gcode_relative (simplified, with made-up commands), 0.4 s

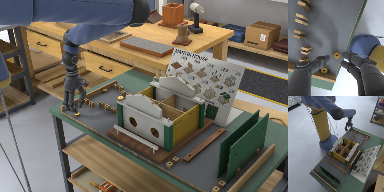R 531 61 64, -1 -1 -100, -94 -34 1, 30, tips 0 -27 177, 15 25 178, -15 25 178. Base. Camera -241 -1313 968, 58 65 -49, 73 -68 -3

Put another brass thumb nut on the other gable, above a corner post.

G91 G1 X-0.3 Y0.6 Z-8.3 A0.0 B-0.2 C0.2 S29.8
M100 (base) 0.0 0.1 0.0
